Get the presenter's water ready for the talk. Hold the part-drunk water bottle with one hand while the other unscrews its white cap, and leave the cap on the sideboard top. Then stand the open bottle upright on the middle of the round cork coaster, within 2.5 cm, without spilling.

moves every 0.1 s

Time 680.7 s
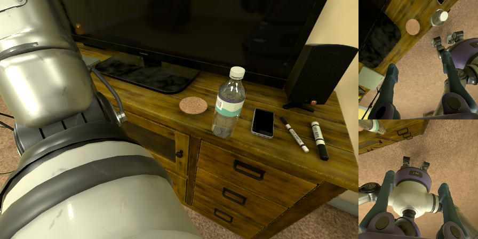C543 R555495268500600500553500415100e564463192 L502495365500600500553500415100e440478332

hold
R500503501501499500500 L502502499500504500500
R499507502502498499500 L504504498500511500500
R499513505504496498500 L508508496500521500500
R498519507507493497500 L511512494500531500500
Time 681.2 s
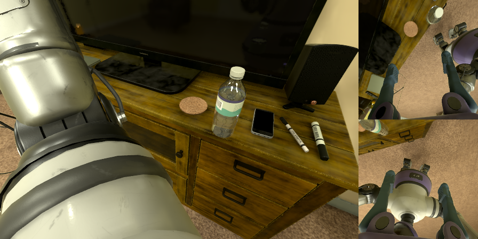C543 R554499270502600505557503418100e565463191 L505498363500600500532500405100e440479334

R498525510509491496500e518505491 L515515492500539500500
R497530512511489495500e527511494 L517516490500545500500
R497534514513487495500e526512494 L518517490500547500500
R496536514513487494500 L518518491500548500500
R495536514513487494500 L518518490499548500500
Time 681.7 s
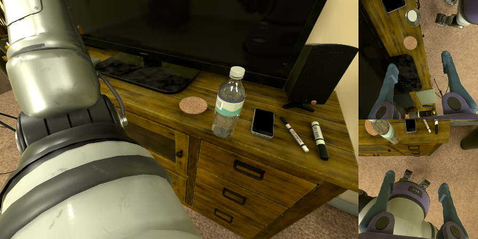C543 R552517277509596528575512435100e576468187 L515507358500600500448500415100e443485342

R495535514513487494500 L517518490499548500500
R496536514513487495500 L518518490500548500500
R496536514513487495500e507503498 L518518490500548500462
R496535513513487494500e502501500 L518517490499548500500
R495535514514487494500e500500503 L517518491499548499500
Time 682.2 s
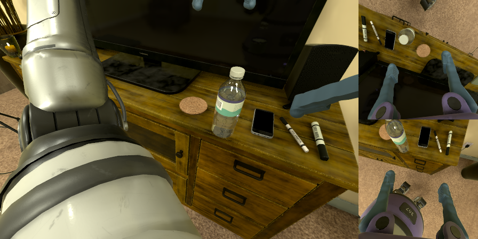C543 R550537285509584553590516460100e580470186 L525517353499600500400499490096e449489348

R495536515514487494500e496499507 L517518491500548499500
R495535515513487494500e489496511 L518518491500548499500
R496531515512488495500 L516518491500545500500
R496528514511489496500e497503521 L513517493500540500500
R495526515510489495500e522521526 L511517494500538500500
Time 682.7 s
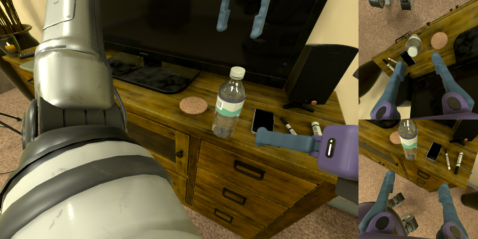C543 R547555293501570572598513485100e577470194 L533527348500600501427499568062e456493353

R495526520511489495500 L511520494499541500500
R496526526513488495500 L510522494499544500500
R494524529514487494500 L507520497500539500500
R494521529513488494500 L503517498500531500500
R495517525512489495500e525550520 L502513499499519499500
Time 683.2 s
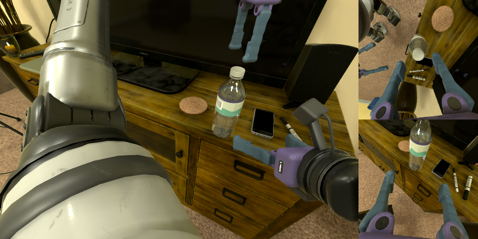C543 R544567306491554584600505508100e597495211 L537537346499600500484500599062e459498356

R497514521509491496500e521547513 L501510500500508499500
R499510516505496497500e513535509 L500506500500502500500
R499507511e505521508
Re502509504
R499501501
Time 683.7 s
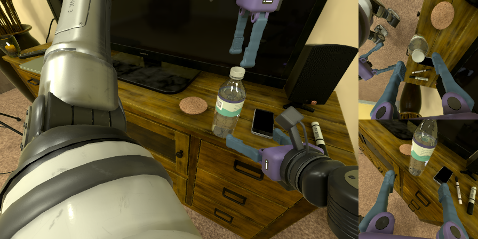C543 R543573313486547587599500516100e603511216 L537540346500600500491500600062e459500357

R500500500
hold
L500501500
R500500500 L500505500
L500511500
L500516500
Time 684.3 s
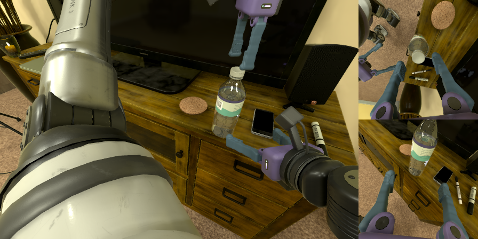C543 R543573313486547587599500516100e603511216 L537542346500600500491500600062e459500358

L500518501
L500516500
L500511500
L500505500
hold
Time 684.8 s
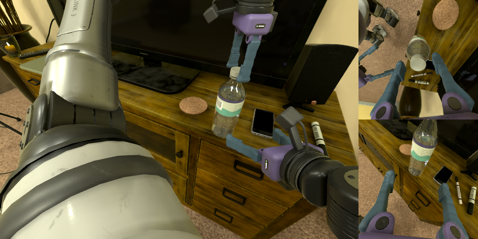C543 R543573313486547587599500516100e603511216 L537549346500600500491500600062e458503359

hold
L500500500500500500460
L500500500500500500460
L500500500500500500460
L500500500500500500460
L500500500500500500490
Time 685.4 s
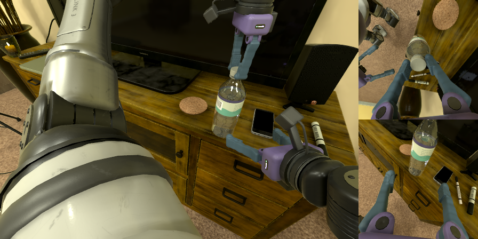C543 R543573313486547587599500516100e603511216 L537549346500600500491500600033e458503359

L500500500500500500490
L500500500500500500490
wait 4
L500493499
L500486496
L503481486
L505481473
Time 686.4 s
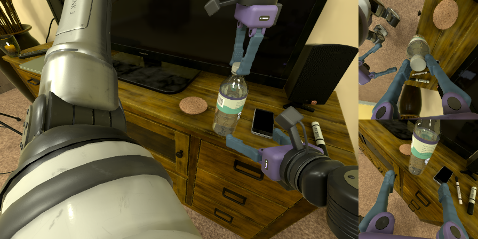C543 R543573313486547587599500516100e603511216 L537545343500600500491500600033e459500357

L507487463
L507495457
L508499456e518486492
L507499457
L506499463
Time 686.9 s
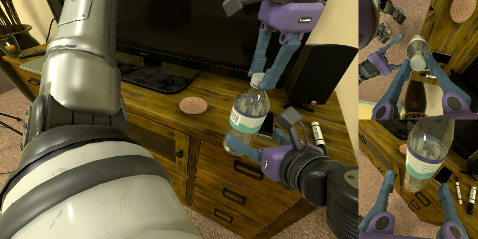C543 R543573313486547587599500516100e603511216 L541542323500600501491499600033e468491353

L505499470
L504499478
L503498485
L501498492
hold
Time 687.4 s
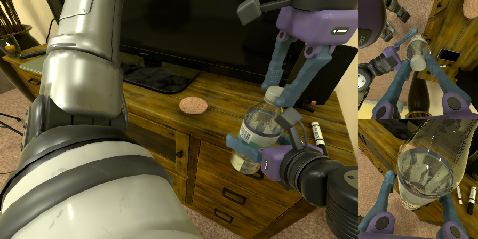C543 R543573313486547587599500516100e603511216 L543542310500600500491500600033e473487349

L500499500
hold
R500500500500499500460
hold
hold
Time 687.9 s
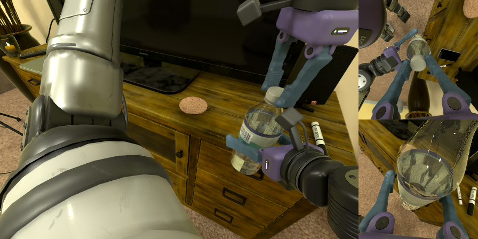C543 R543573313485547587599500517098e603511216 L543542310500600500491500600033e473487349

hold
hold
hold
L500499500500498500500
L500499500500488500500
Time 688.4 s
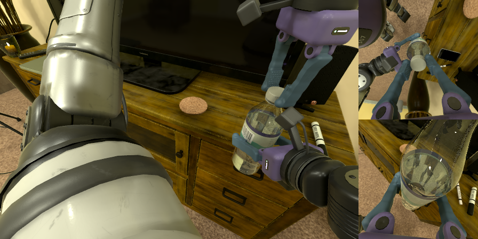C543 R543573313485547587599500517067e603511216 L543542310500600500491500600033e473487349

L500499500500475500500
R500499499501501500493 L500498500500461500500e500498498
L500498500501451500500e501499499
R500500500 L500499500500447500500e500499499
L500499500500447500500e500500499
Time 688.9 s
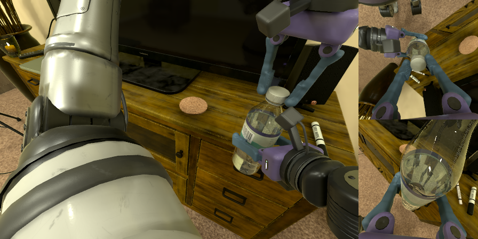C543 R543573313486547587599500516066e603512216 L543542310500600500425501566033e472485348

L500499500501447501500e500498498
L500498500501447500500e500499499
L500498500500447500500e499498499
L499499500500447500500e500499499
L499499500501446501500e502501501
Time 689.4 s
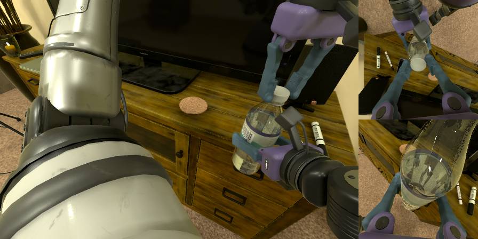C543 R543573313486547587599500516066e603511216 L543541310500600500402500481033e472485347

L500499500500447501500e501500500
L500499500500447500500e500499499
L499498500501447500500e500500500
R500500499500500500500 L499498500500447501500e500498498
L500499500500447501500e500499499
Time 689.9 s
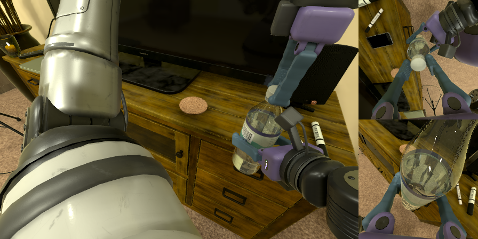C543 R543573313486547587599500516066e603511216 L543541310500600500474500403033e472485347

L500499500500446500500e500498499
L500498500500446500500e500499499
R500499500 L499498500500447501500e501501501
L499498500500447500500e501500500
L500498500500447500500e500499499
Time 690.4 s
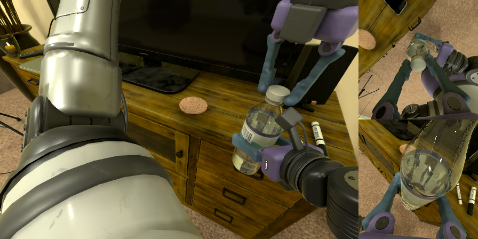C543 R543573313486547587599500516066e603511216 L543541310500600500569500427033e472485347

L500499500500447500500e501500499
L500499500500447501500e500498498
L500498500500447501500e500499499
L499498499501447500500e499496496
L499499500501448500500
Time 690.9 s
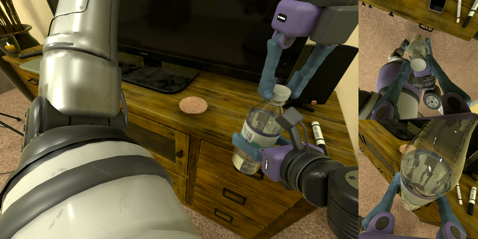C543 R543573313486547587599500516066e603512216 L543540310500600500598500520033e472484346

L500499500500457500500
L500499499500468500500
L500498500500482500500e499496496
L500496500
L500495500
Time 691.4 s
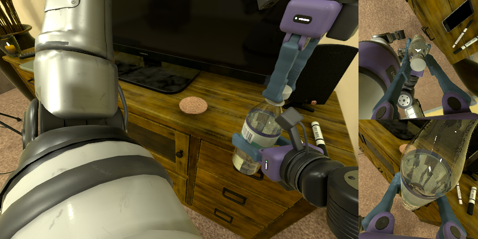C543 R543573313486547587599500516066e603512216 L543540310500600500576500565033e470480343

L500494500
hold
hold
hold
hold
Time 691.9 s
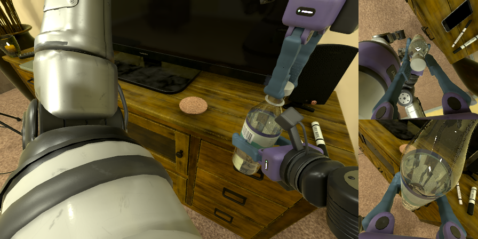C543 R543573313486547587599500516066e603512216 L543538310500600500576500564033e470480342

hold
R500498499
hold
hold
hold
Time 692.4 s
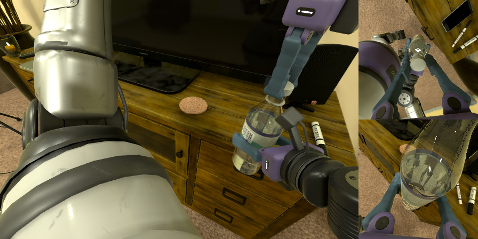C543 R543573313486547587599500516066e603511216 L543538310500600500577500564033e470480342

L499493503500502500500
L499488509500505500500
L500491523500509500500
L500497537500512500500
L499500546500513500500
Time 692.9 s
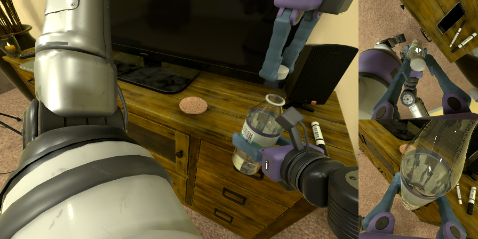C543 R543573313486547587599500516066e603511216 L543534320500600500584500554033e467483346

L499501548501514500500e492520518
L499507547501515500500
L499515545501515501500
L499527538501514501500
L500537528501514500500
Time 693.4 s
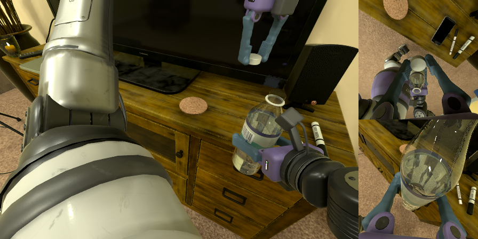C543 R543573313486547587599500516066e603512216 L543542344499600500596501529033e464494354

L500543518500515499500
L500546510500515499500e498523512
L500548505500515500500
R500499500 L500549501500515500500
L500549500500514500500
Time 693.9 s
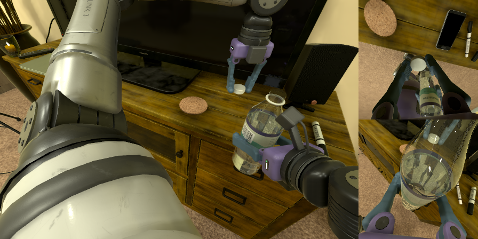C543 R543572313486547587599500516066e603511216 L543567350499600500600501501033e464505360

L499548500500514499500
L500548500500514499500
L500547499500514500500e510509504
L500540499500510500500e511507503
L500532500500505499500e510502501
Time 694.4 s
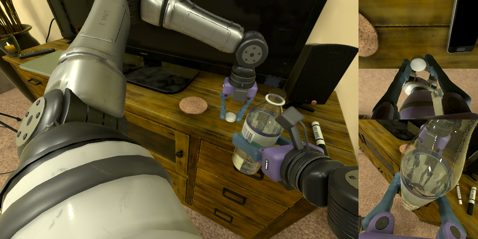C543 R543573313486547587599500516066e603511216 L543593350499600500597501476033e468511363

L499523500e509498499
L499515500501501500500e507498499
L500507500e505499499
L500502500500500500500e502499499
L500499500
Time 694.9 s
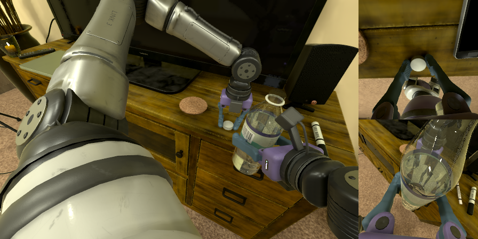C543 R543573313486547587599500516066e603511216 L542601350500600500597500474033e472510363

hold
L500501500500500500518
hold
hold
hold
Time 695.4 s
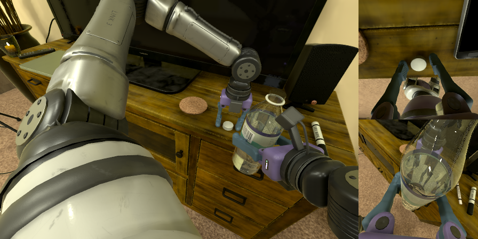C543 R543573313486547587599500516066e603511216 L542601350500600500597500474051e472510363

L500498499
L500491500
L500482500
L500470500
L500459500500500500507
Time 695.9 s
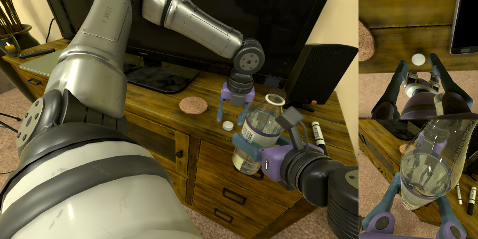C543 R543573313486547587599500516066e603511216 L543593350500600500597500474051e469508362

L500452499
L500450499
L500450500e491488494
L500450500
L500450499
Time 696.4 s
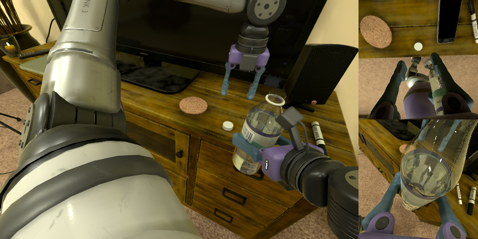C543 R543573313486547587599500516066e603511216 L542568350500600500597500474058e463500358

L501449498
L501450492
L500454485
L500461474e503484489
L501469464
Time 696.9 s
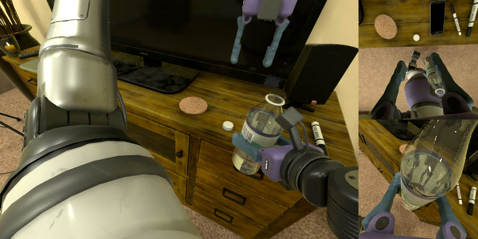C543 R543573313486547587599500516066e603511216 L543540343500600500597500474058e463491352

L501481456
L500491451
L500498450e510487489
L501502451e514494495
L501513461e515502502
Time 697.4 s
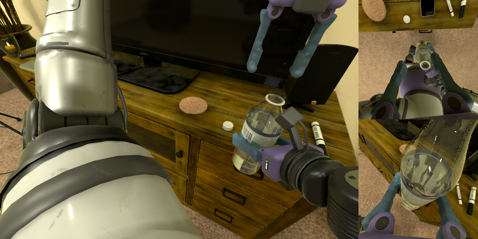C543 R543573313486547587599500516066e603511216 L543535317500600501597500474058e468483345

L500522474e514509508
L500523488e510511509
L501518496
L500510499
hold
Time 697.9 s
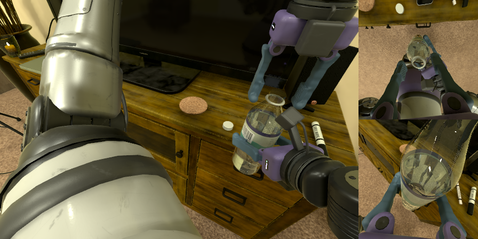C543 R543573313486547587599500516066e603511216 L543544310500600500597500474058e473486348

hold
hold
L500500500500500500464
hold
hold
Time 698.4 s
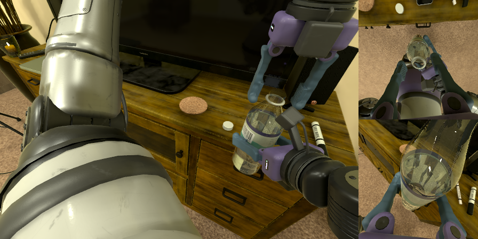C543 R543573313486547587599500516066e603511216 L543544310500600500597500474058e473486348

hold
hold
hold
R500499500500500500504
L500500500500500500495
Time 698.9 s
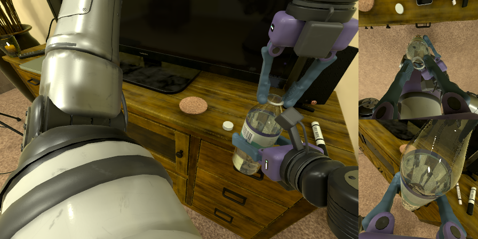C543 R543573313486547587599500516066e603511216 L543544310500600500597500474026e473486348

hold
hold
hold
R500499499
hold
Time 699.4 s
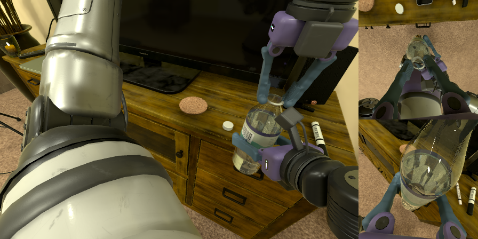C543 R543573313486547587599500516066e603511216 L543544310500600500597500474025e473486348

hold
R500499500500500500534
hold
hold
hold
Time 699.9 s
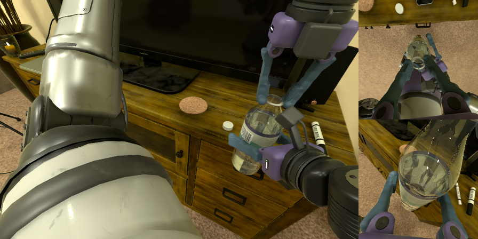C543 R543572313486547587599499516099e603511216 L543545310500600500597500474026e473486348

R500501499
hold
R500501499 L500498501
R501500494 L499498507
R502500488e508505490 L497498514
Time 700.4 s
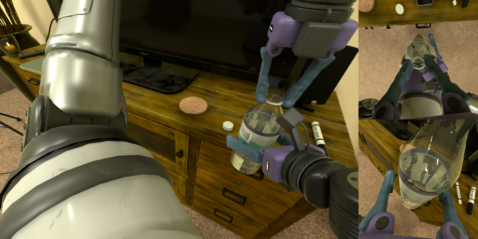C543 R543572312486547587599500516100e604511215 L543545311500600500597500474027e472487349

R503500482e513511485 L494499524500500500504
R503500477e517516480 L492499533
R504500475e516516478 L489499539
R504500475e514516478 L486498542
R503500480e512513481 L483498542
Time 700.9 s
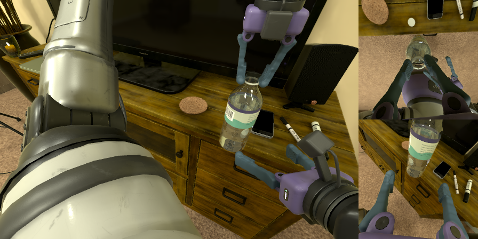C543 R545572300486547587599500516100e611519205 L538545330500600500597500474028e462495355

R502500486e507509487 L482499542
R501500493e504505493 L481499542
L481498541
R500500500 L480498541
L480498541
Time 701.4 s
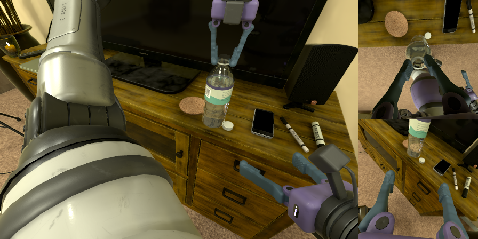C543 R546572296486547587599500516100e614522201 L527545353500600500597500474028e449506358

L481499541e485519504
L481499541
L481499540
L483499537
L487504528
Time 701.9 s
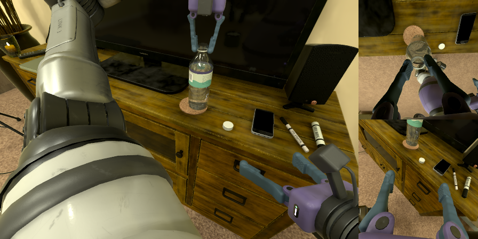C543 R546572296486547587599500516100e614522201 L517545375500600500597500474028e442514360

L492510518
L497511509
L499509503
L500505500
hold
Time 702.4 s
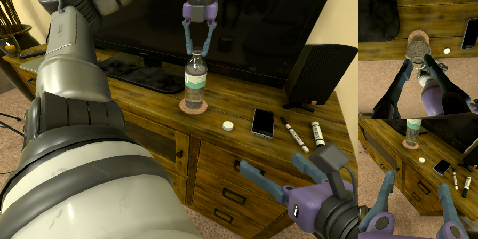C543 R546572296486547587599500516100e613522201 L514550380500600500597500474028e440518360

hold
hold
hold
R500501500
hold
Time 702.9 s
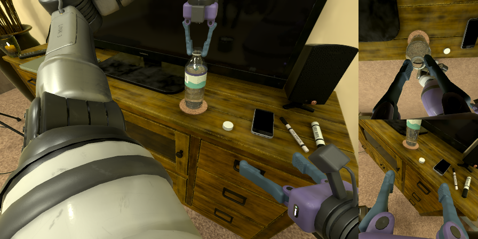C543 R546573296486547587599500516100e614522201 L514550380500600500597500474028e440518360

hold
hold
L500500500500500500534
hold
hold
hold
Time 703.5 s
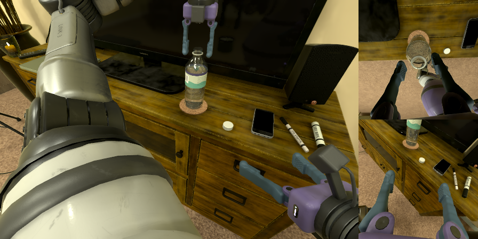C543 R546573296486547587599500516100e614522201 L514550380500600500597500474062e440518360

hold
hold
L500496500
L500488500
L499477498
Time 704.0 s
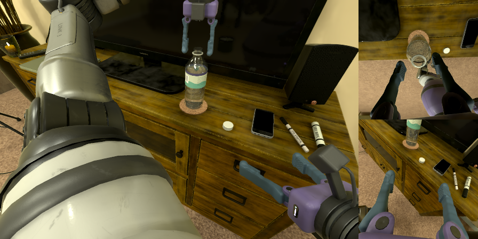C543 R546573296486547587599500516100e614522201 L514548380500600500597500474062e441516360

L498466494
L493465485e497481492
L487473474e488483489
L485483471e484489489
L488490477e487493491
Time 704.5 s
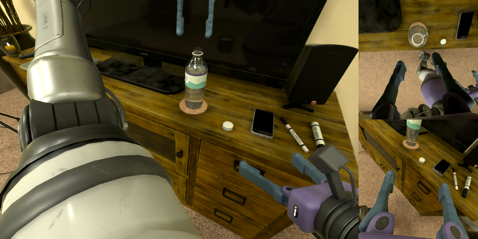C543 R546573296486547587599500516100e614522201 L510533370500600501597500474062e437509356

L493495486e492495494
hold
hold
hold
hold
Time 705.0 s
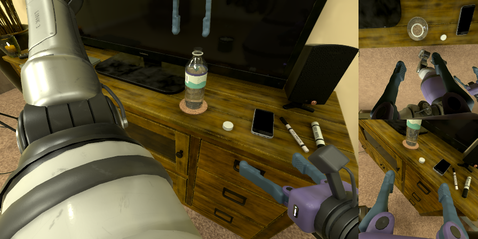C543 R546573296486547587599500516100e614522201 L508532367500600500597500474062e435507354

hold
hold
hold
hold
hold
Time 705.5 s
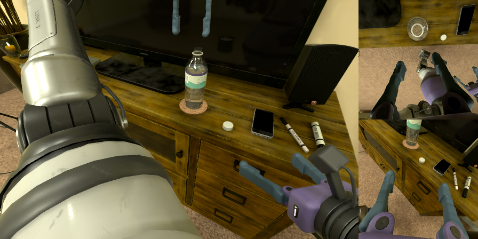C543 R546573296486547587599500516100e614522201 L508532367500600500597500474062e435507354

hold
hold
hold
hold
hold
